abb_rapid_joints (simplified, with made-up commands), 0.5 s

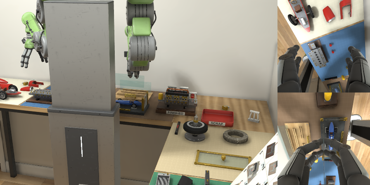R joints -15 -38 85 67 119 149 -42, 413 -109 183, 1 0 -100, -100 8 -1, 0, tips 18 -6 146, 18 6 146, -18 6 146, -18 -7 145. L joints 38 11 65 33 126 141 -118, 481 507 208, 0 -1 -100, 90 -44 0, 126, tips 18 74 147, 18 -74 147, -18 -74 147, -18 74 147. Torso joints 781. Base. Camera -1383 -445 733, 93 16 -34, 17 -99 0
T_ROB_R: MoveAbsJ [-15.1,-37.6,84.8,66.7,118.6,148.9,-41.6], v10, fine, tool0;
T_ROB_R: g_MoveTo 0.0;
T_ROB_R: Set_thumb [18.4,-6.1,146.3];
T_ROB_R: Set_index [18.4,6.2,146.3];
T_ROB_R: Set_middle [-18.4,5.7,146.0];
T_ROB_R: Set_ring [-18.4,-6.6,145.4];
T_ROB_L: MoveAbsJ [37.9,11.4,64.7,33.1,125.8,140.7,-118.5], v10, fine, tool0;
T_ROB_L: g_MoveTo 126.1;
T_ROB_L: Set_thumb [18.4,74.0,146.6];
T_ROB_L: Set_index [18.4,-74.1,146.5];
T_ROB_L: Set_middle [-18.4,-74.1,146.5];
T_ROB_L: Set_ring [-18.4,74.1,146.5];
Set_torso [780.6];
Set_base [0.0,0.0,0.0];

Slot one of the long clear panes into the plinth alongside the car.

T_ROB_R: MoveAbsJ [-20.5,-56.8,83.8,86.5,118.0,149.9,-37.0], v200, fine, tool0;
T_ROB_R: Set_thumb [18.4,20.9,129.5];
T_ROB_R: Set_index [18.4,-31.6,119.7];
T_ROB_R: Set_middle [-18.4,-30.7,119.9];
T_ROB_R: Set_ring [-18.4,28.2,121.2];
T_ROB_L: MoveAbsJ [37.8,11.6,64.4,33.1,125.9,140.6,-118.3], v10, fine, tool0;
Set_base [0.1,0.0,0.0];
